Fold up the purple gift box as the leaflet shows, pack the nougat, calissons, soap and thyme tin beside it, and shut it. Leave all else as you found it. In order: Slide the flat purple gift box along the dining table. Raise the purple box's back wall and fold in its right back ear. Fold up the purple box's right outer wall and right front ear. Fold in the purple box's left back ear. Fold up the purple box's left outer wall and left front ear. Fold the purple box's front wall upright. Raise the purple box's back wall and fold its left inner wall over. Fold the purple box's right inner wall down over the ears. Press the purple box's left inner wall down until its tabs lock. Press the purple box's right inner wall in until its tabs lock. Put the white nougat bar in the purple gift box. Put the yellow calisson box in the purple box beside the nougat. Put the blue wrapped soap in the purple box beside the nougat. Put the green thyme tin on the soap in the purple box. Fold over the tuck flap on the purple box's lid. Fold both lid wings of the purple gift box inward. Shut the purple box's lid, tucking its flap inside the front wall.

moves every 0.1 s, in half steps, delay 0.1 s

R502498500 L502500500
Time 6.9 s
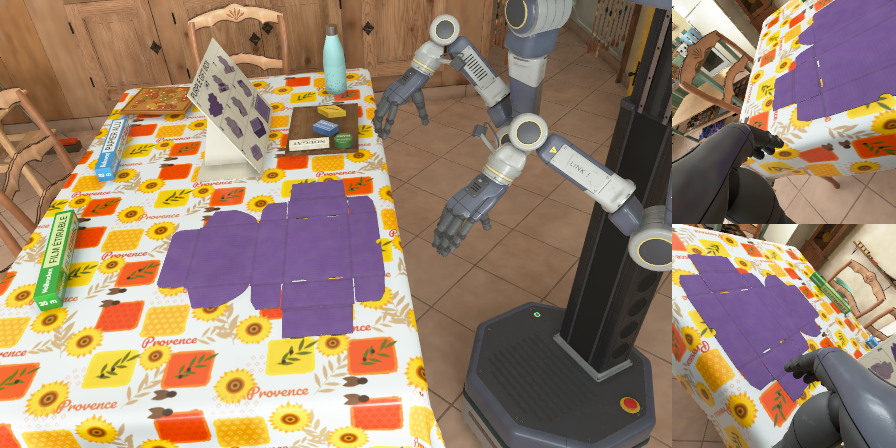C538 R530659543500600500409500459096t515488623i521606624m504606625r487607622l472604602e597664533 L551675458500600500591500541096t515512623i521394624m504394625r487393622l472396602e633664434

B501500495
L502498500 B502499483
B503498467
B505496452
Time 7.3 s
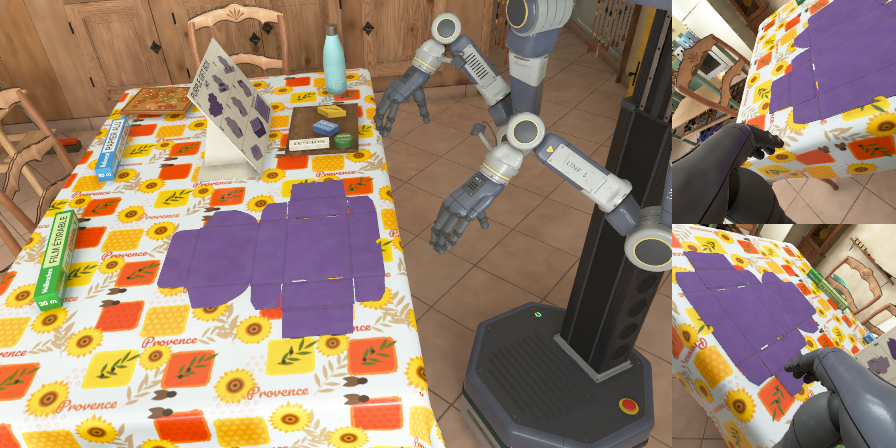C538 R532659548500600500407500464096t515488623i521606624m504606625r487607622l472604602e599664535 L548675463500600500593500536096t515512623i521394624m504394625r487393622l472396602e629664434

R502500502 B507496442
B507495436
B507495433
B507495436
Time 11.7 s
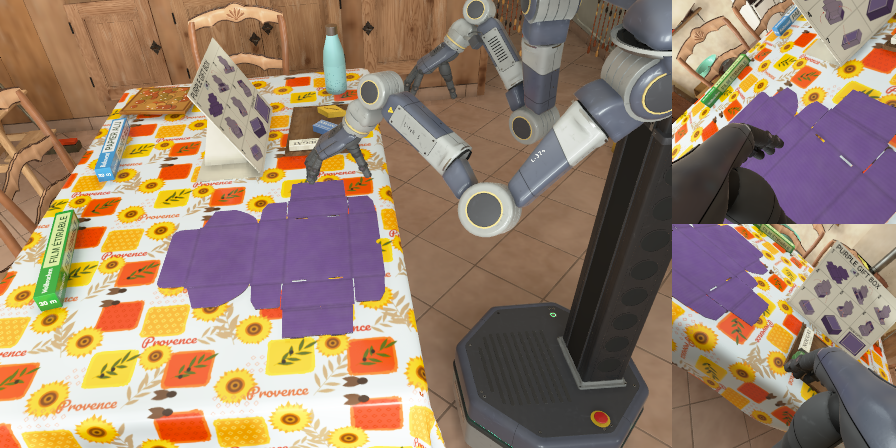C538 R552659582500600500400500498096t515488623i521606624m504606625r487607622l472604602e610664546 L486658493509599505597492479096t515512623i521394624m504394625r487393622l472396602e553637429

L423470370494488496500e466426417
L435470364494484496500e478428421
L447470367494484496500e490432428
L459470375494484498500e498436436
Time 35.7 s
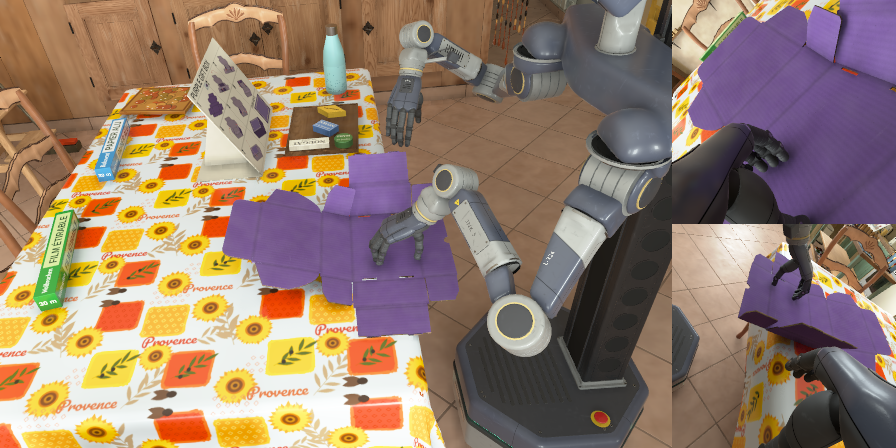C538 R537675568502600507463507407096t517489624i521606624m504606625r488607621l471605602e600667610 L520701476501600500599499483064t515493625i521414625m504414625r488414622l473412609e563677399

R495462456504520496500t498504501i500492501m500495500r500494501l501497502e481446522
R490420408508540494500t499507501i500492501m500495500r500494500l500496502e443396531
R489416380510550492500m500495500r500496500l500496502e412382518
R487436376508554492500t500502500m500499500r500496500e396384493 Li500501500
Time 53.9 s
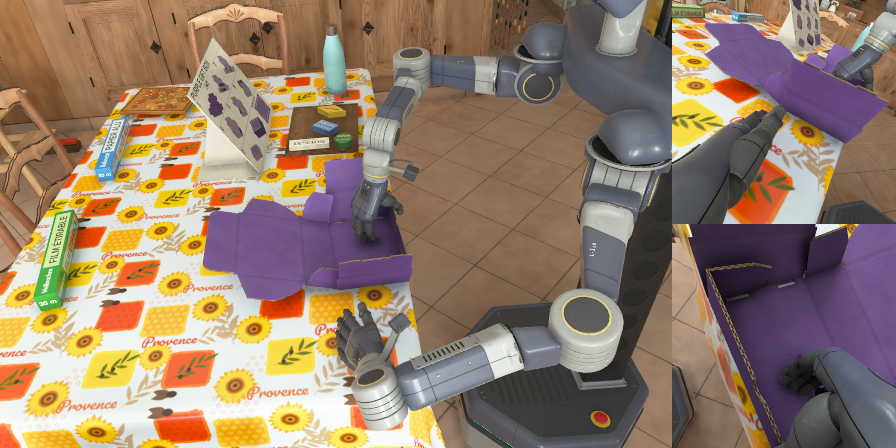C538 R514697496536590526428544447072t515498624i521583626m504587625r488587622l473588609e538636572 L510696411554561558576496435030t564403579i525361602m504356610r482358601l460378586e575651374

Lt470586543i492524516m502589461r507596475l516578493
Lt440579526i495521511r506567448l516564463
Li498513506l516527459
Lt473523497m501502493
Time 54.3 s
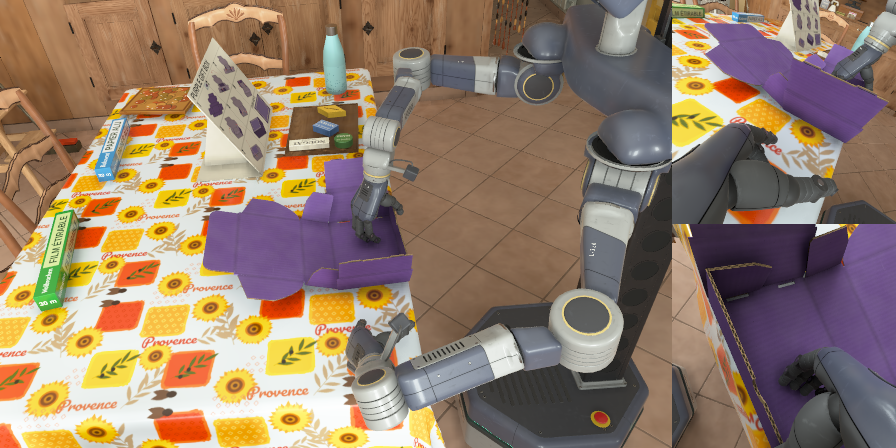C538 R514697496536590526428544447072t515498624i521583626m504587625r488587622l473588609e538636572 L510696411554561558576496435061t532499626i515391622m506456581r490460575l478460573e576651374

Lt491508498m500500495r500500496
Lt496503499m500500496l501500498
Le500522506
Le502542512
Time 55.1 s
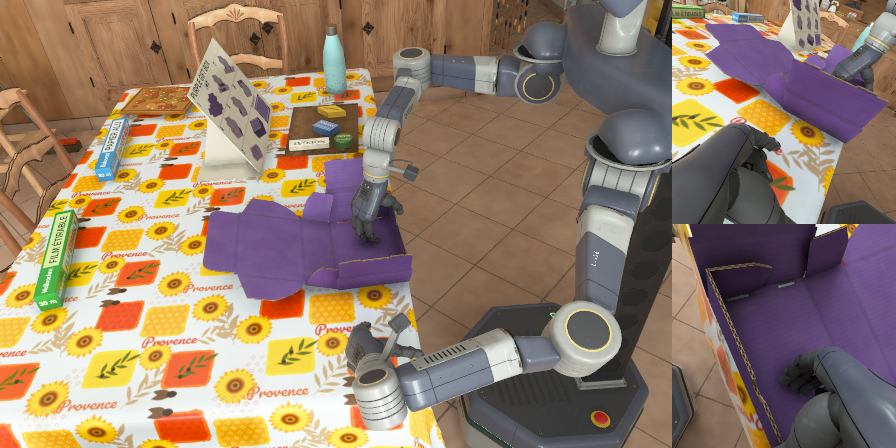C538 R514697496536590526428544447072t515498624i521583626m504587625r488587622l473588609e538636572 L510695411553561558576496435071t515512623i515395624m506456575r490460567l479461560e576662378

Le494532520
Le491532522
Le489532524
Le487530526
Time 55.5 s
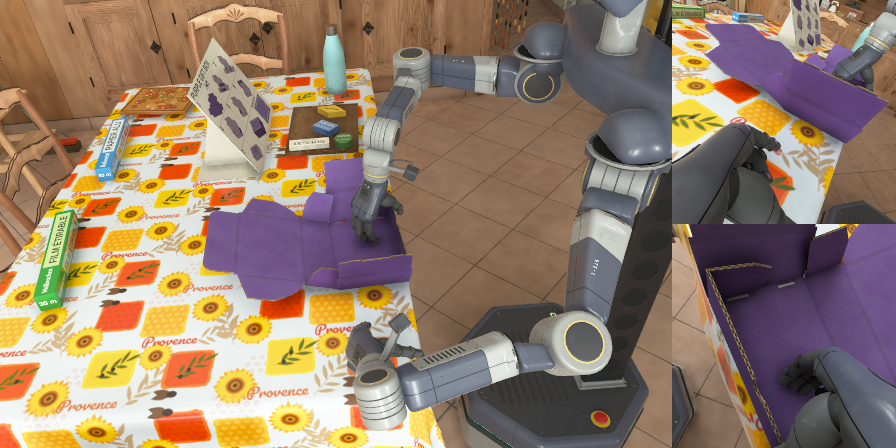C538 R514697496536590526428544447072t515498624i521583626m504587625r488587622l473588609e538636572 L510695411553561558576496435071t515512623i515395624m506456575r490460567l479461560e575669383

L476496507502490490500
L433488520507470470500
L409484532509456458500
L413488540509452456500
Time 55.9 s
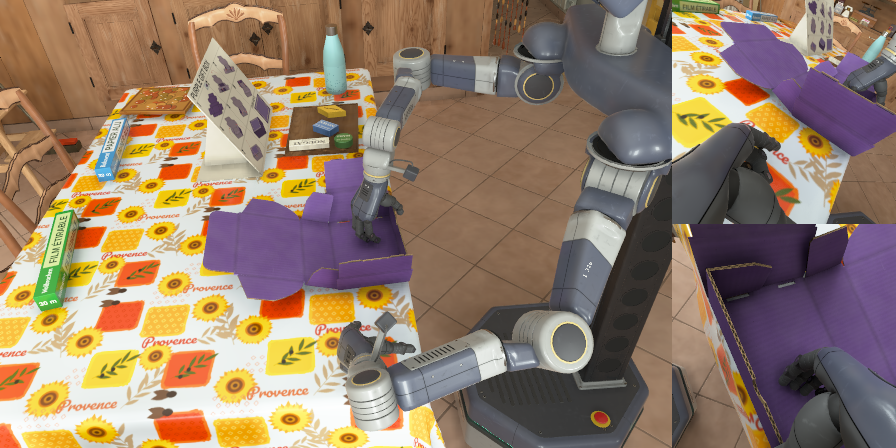C538 R514697496536590526428544447072t515498624i521583626m504587625r488587622l473588609e538635572 L501693414552551568583486446071t515512623i515395624m506456575r490460567l479461560e566668388

L429494544509452456500
L449496549509450456500
L467502557505460462500
L480506564499478472500
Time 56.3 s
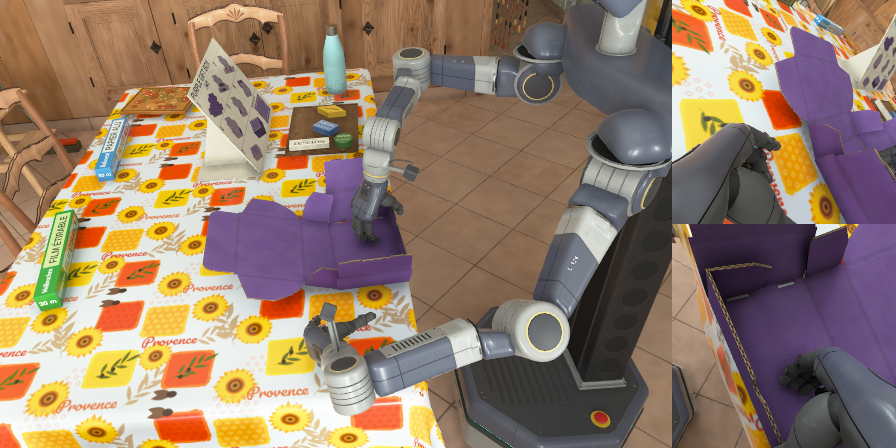C538 R514697496536590526428544447072t515498624i521583626m504587625r488587622l473588609e538635572 L486692425538530587588459476071t515512623i515395624m506456575r490460567l479461560e566672391

L488508572494494482500
L492510574492502486500
L492508568492506488500
L491504560496506488500e472486519
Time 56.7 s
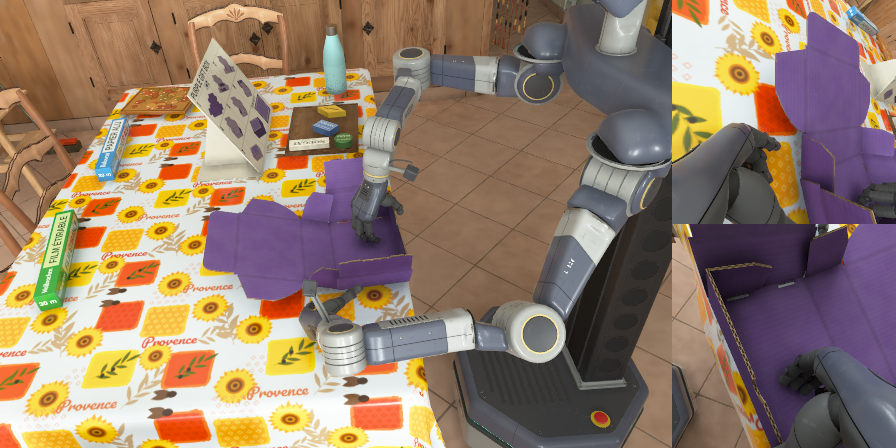C538 R514697496536590526428544447072t515498624i521583626m504587625r488587622l473588609e538635572 L484693441538529588582446482071t515512623i515395624m506456575r490460567l479461560e563673396

L491502554500504486500e472484519
L493500548502504486500
L499490534504504492500
L510474516508506502500
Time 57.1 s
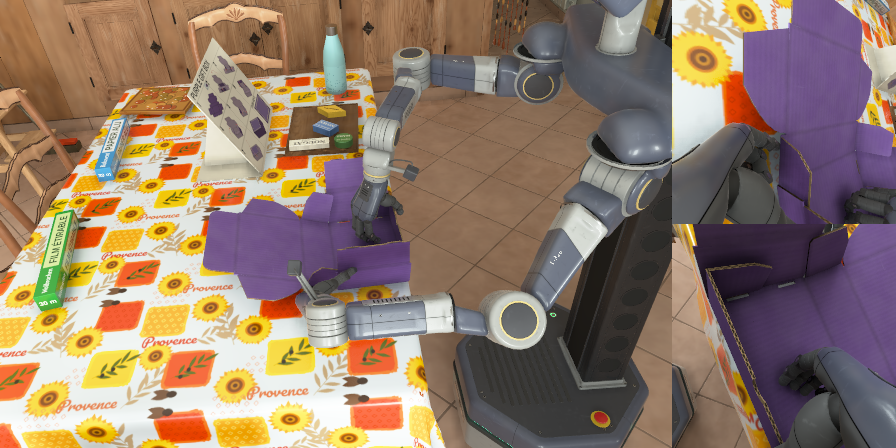C538 R514697496536590526428544447072t515498624i521583626m504587625r488587622l473588609e538635572 L482693452544524586576438479072t514512623i515395624m506456575r490460567l479461560e558670400

L522464507512504508500t501500500
L532462505512500508500
L540466507510494506500
L548472509510488504500i502501501
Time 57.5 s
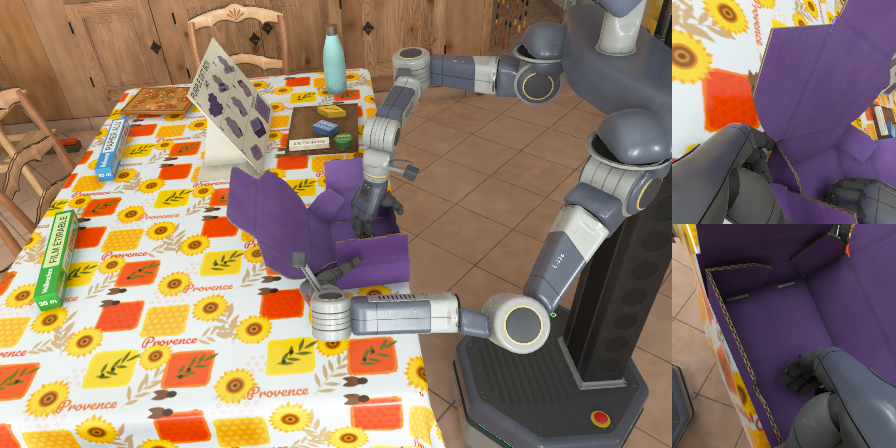C538 R514697496536590526428544447072t515498624i521583626m504587625r488587622l473588609e538635572 L486687453545521587578443474072t515512623i514393623m506456575r490460567l479461560e562673398

L548480513504480502500
L540486519494470502500i502505502e568542486
L529492525484464506500i502508503
L521496529476462511500i502510504
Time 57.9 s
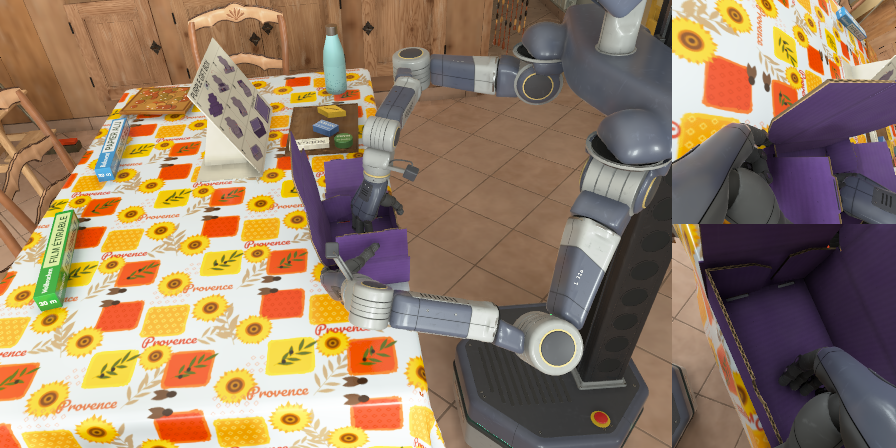C538 R514697496536590526428544447072t515498624i521583626m504587625r488587622l473588609e538636572 L495683456525522594583445491075t515512623i515388621m506456575r490460567l479461560e579685394

L517502528471466521500i501510504
L515508526469474529500i501511504
L513514524469484537500
L512518520467494543500i501510503e543530521
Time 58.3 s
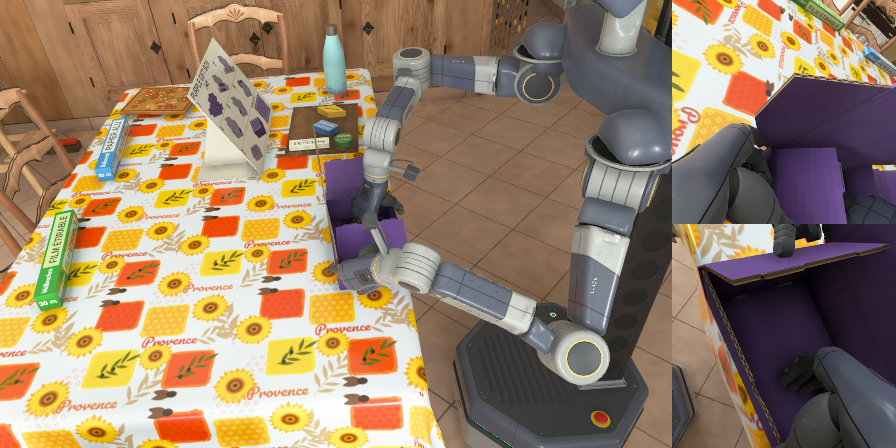C538 R514697496536590526428544447072t515497624i521583626m504587625r488587622l473588609e538635572 L497685459497543590590461522073t519513623i515393623m506456575r490460567l479461560e589692396

L508520516475500533500t495499500e536524519
L498520510494504516500t493498500e518514512
L490520504508506502500t491498500
L482520500512508496500t490497500i502506502
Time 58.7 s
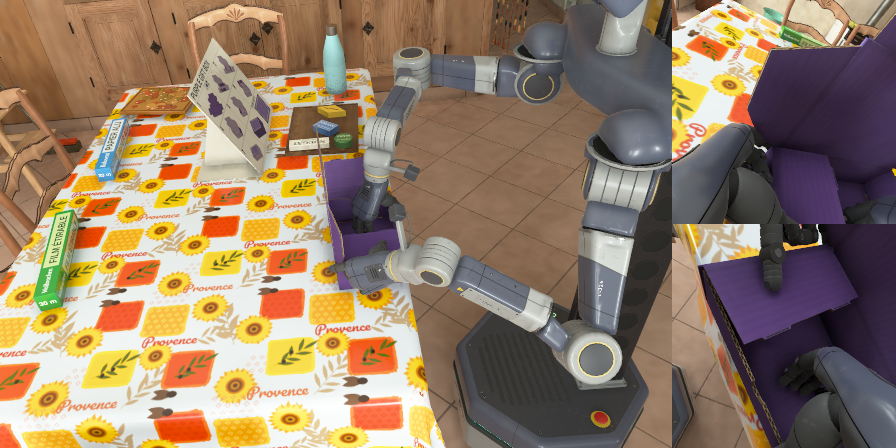C538 R514697496536590526428544447072t515498624i521583626m504587625r488587622l473588609e538636572 L496688460486549586594479527073t521514622i515396624m506456575r490460567l479461560e594695399

L472520491508502496500t489496500
L462518483504492500500t490493501i501503501
L454516481504486502500t490493501i500498500
L452516481502486502500t490492501i499494499
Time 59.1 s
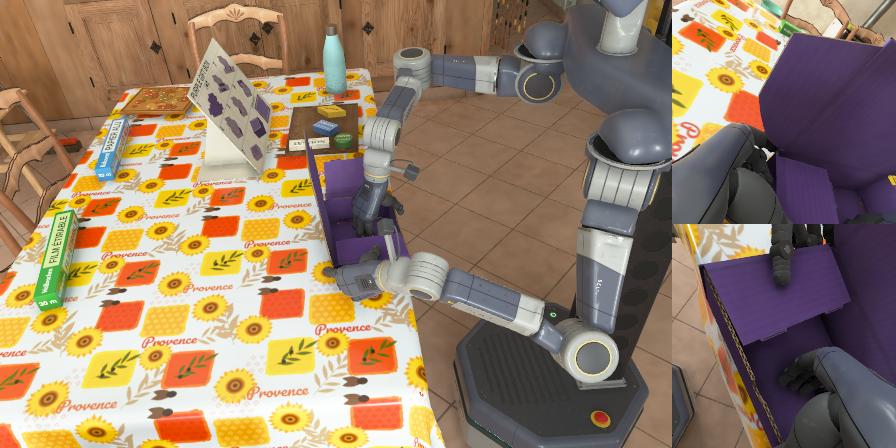C538 R514697496536590526428544447072t515498624i521583626m504587625r488587622l473588609e538636572 L492689458487542590593475526072t518516622i517401626m506456575r490460567l479461560e592695399

L452518483500490502500t489491501
L452520485t489490501i499497499e474486491
L462520489496498502500t488491501
L478518493
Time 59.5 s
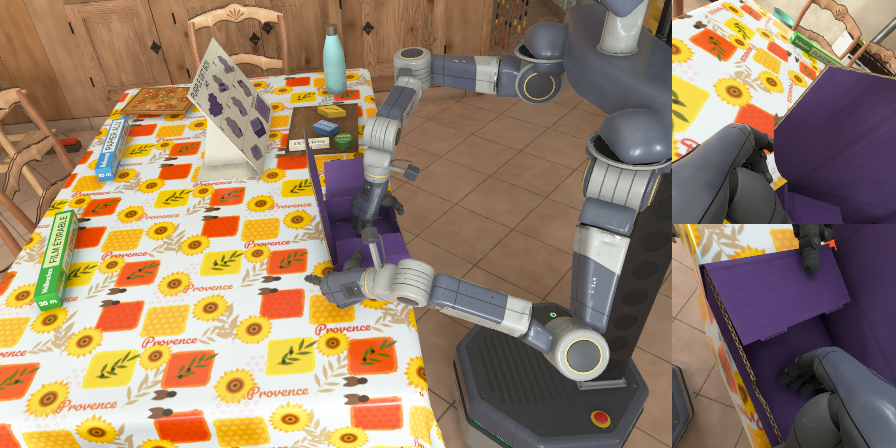C538 R514697496536590526428544447072t515499624i521583626m504587625r488587622l473588609e538636572 L481690455481539590592474531075t521516622i516396624m506456575r490460567l479461560e586692398

hold
Lt486490501
Lt485490501
R506502508500498502500
R514476512490498514500 Lt485490501
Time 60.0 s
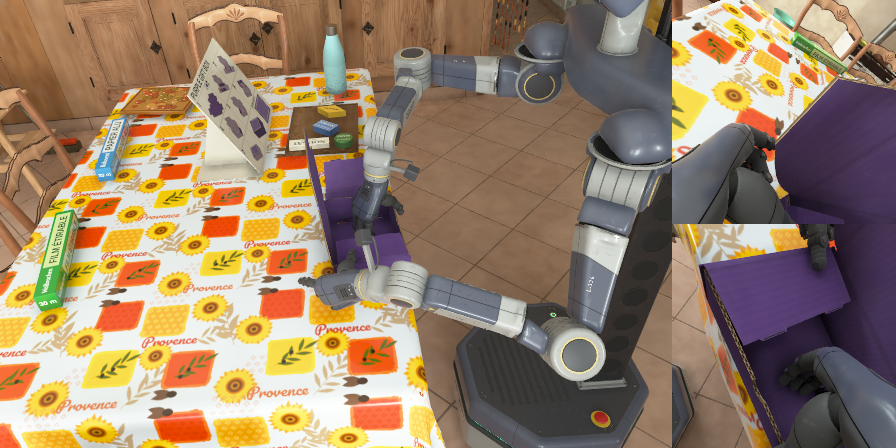C538 R514697497535590526428544447072t515499624i521584626m504588625r488587622l473588609e538636573 L480690455481539590592474531077t521517621i515394624m506456575r490460567l479461560e586692398

R518452512481496524500t500499500i500508499m500507500r499505500l499503499 Lt486489501
R522438511479496528500t500494500i499508499m500506500r499511500l499509497e533480559 Lt485490501
R518450508483498522500r500510500e527484545 Lt488490502
R508476504t500497500i500503500l500506498 Lt487490502
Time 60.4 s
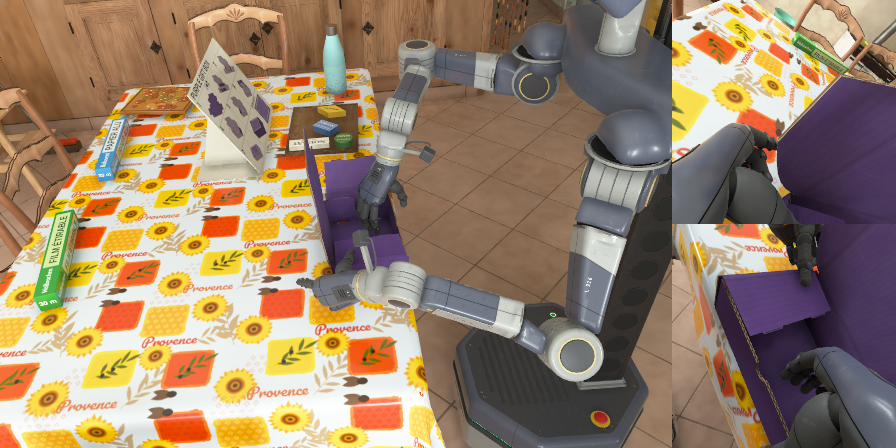C538 R517687498518597514423523440083t515498624i521595625m504596625r487595622l472594607e545633585 L480690455480539590591474531076t521517621i515394624m506456575r490460567l479461560e586692398

Lt488491502
Lt489491501
Lt490491502
Lt491491502
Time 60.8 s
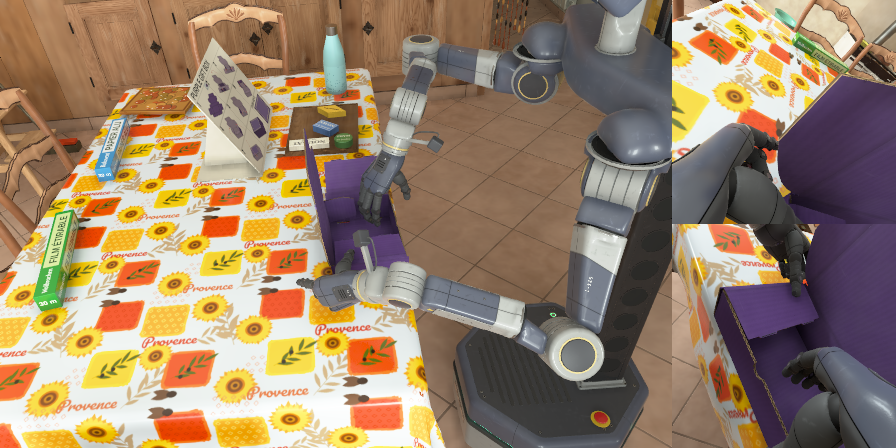C538 R518686499516598513423521440086t515496624i521597625m504597625r488598622l472598606e545632586 L480691455480539590591474531077t522517621i515394624m506456575r490460567l479461560e586692398

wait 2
R500500502 L498512498
hold
R500500500 Lt490491502
hold
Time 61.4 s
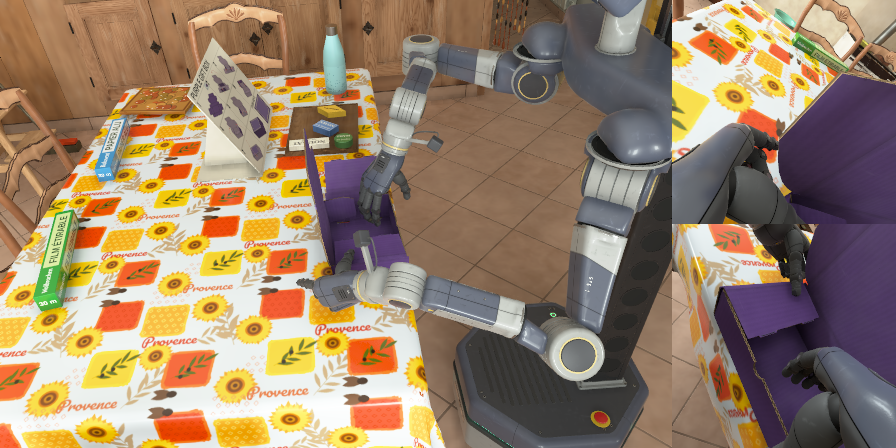C538 R518686499516598513423521440086t515496624i521597625m504597625r488598622l472598606e545632586 L480691455480539590591474531077t523517621i515394624m506456575r490460567l479461560e586692398

hold
Rt500499500i499502500m500494499r500499500
Rt500496500i497504500m500473492r500482498l501492503
Rt500494499i495507499m501453471r501453481l504466502
Rt500493499i495506499m502458456r502447456l507444482
Rm502477464r502467451l506453456
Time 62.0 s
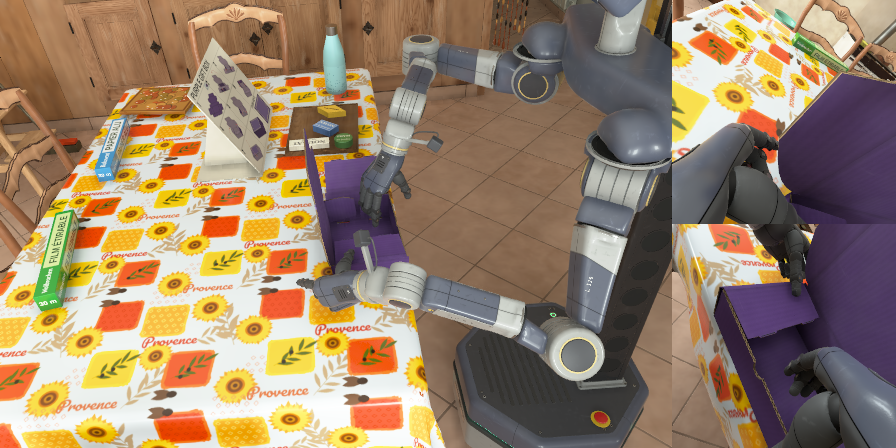C538 R518686499516598513423521440073t515492624i517604625m504556605r488560611l475573610e545632586 L480691455480539590591475531077t523517621i515394624m506456575r490460567l479461560e586692398

Rr501491468l502479455
Rm500498493r501499490l500499474
Rm500500495r500500498l500501494
Rr500500498l501500498
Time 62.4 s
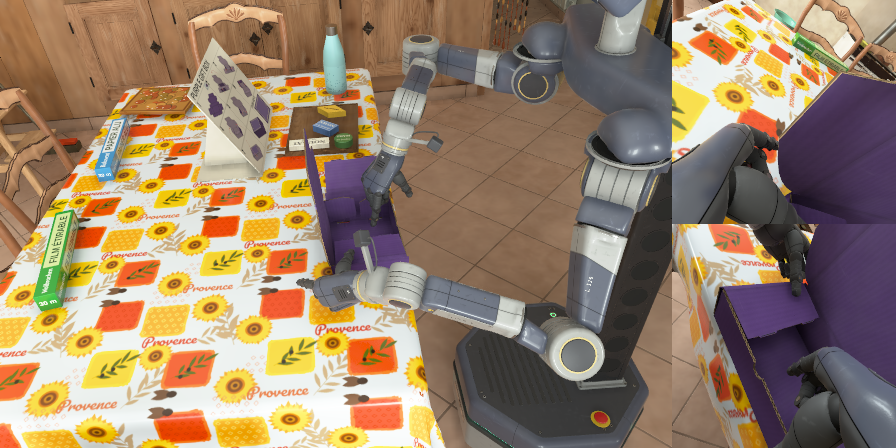C538 R518686499516598513423521440070t515488623i515604624m506543577r490540570l478539562e545632586 L480691455480539590591475531077t523517621i515394624m506456575r490460567l479461560e586692398

Rr500501497
Rr500500498
Rl500501499
Rr500500499
R492478506492492508500t500511501i500493501
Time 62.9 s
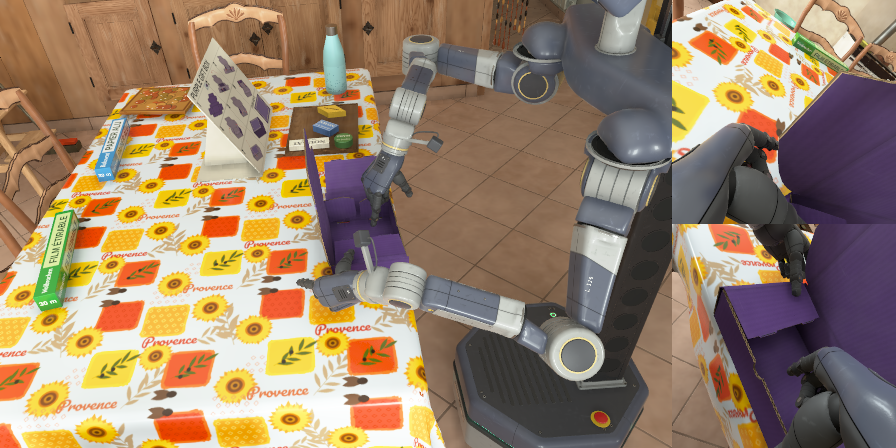C538 R518686499516598513423521440071t515488623i515604624m506544574r490540567l479539560e545632586 L480691455480539590591475531077t523517621i515394624m506456575r490460567l479461560e586692398

R474424519471476527500t500517502i500488501
R463394537457464539500t500515501i500489500e580536590
R471406555453460543500t500506500i500494499e602570590
R480434572455460537500t500504500i500499499
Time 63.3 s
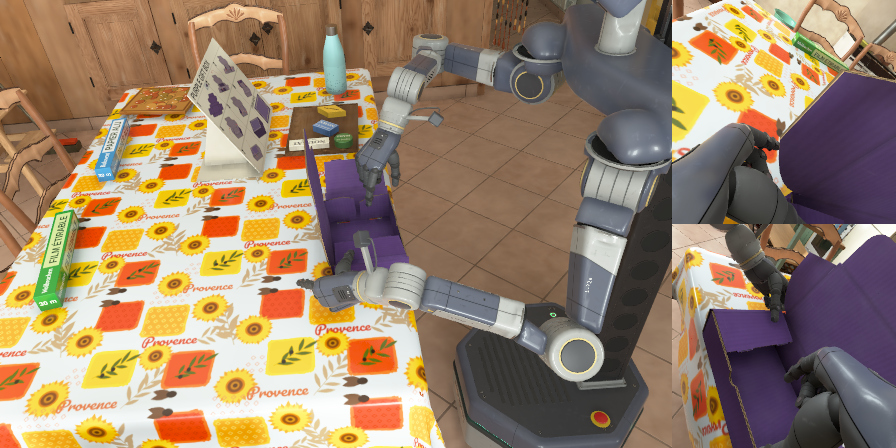C538 R511670504495599491435490424048t515504625i515590626m506544574r490540566l479539560e561641602 L480691455480540590591475532076t523517621i515394624m506456575r490460567l479461560e586692398

R486456592461464527500t500501500
R487474614466466519500t500508500i500493500m500500499r500500499l500500499
R489486636468466517500t500501500i500498500m501500500r500499500l500499500e572592498
R487510640468468515500t500509500i500490500m500500499r500500499l500500499e548576483
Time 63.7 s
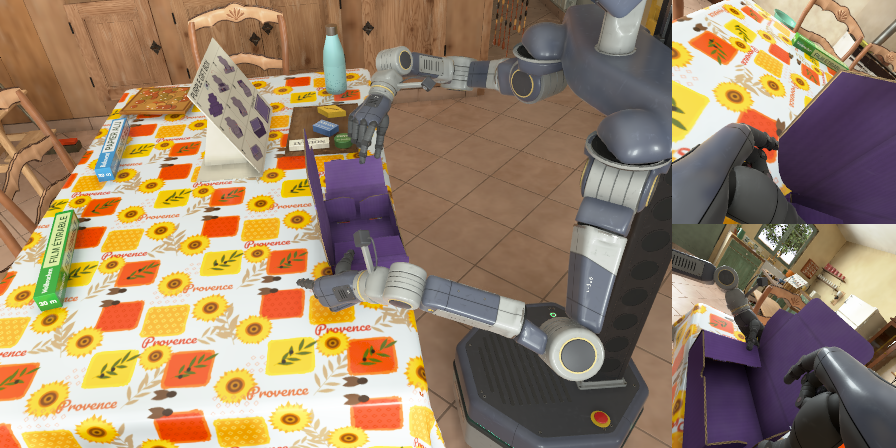C538 R507661525482590460462456419041t515509625i515586625m506544574r490540566l479539559e581664607 L480691455480540590591475531076t523516621i515394624m506456575r490460567l479461560e586692398

R485558620466472511500t500498500i500501500m500500501r500500501l500500501e527574469
R484596592466474509500i500501500r500501500e507566460
R484598564466476507500e487548460
R489584536466476505500i500501500e471528465
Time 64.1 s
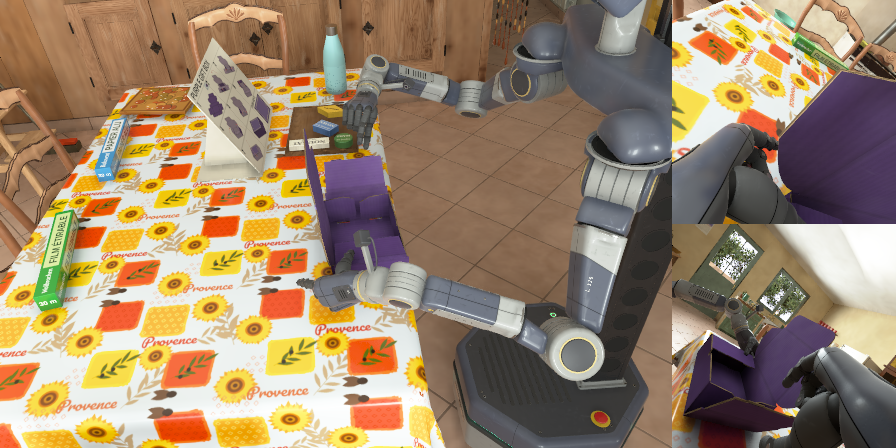C538 R504673549485573434483432429041t515508625i515585625m506544575r490541566l478539560e584678599 L480691455480540590591475532076t523516621i515394624m506456575r490460567l479461560e586692398

R494566512472480505500e465516471
R496546490482486504500r500499500
R501530464492492502500
R505512446
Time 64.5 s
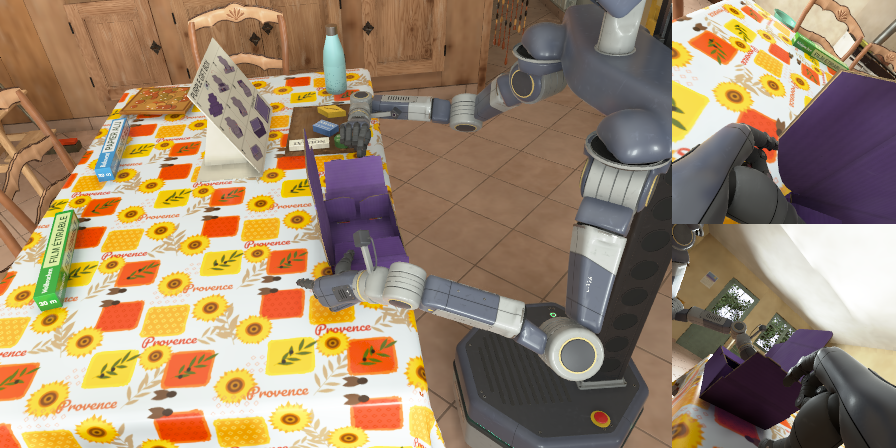C538 R502685550491558419494419442042t515507625i515586626m506544575r490540566l478539560e579682594 L480691455480540590591475531076t523516621i515394624m506456575r490460567l479461560e586692398

R505490444
R505476448502498498500
R505474450e498500498
R505476448504496500500
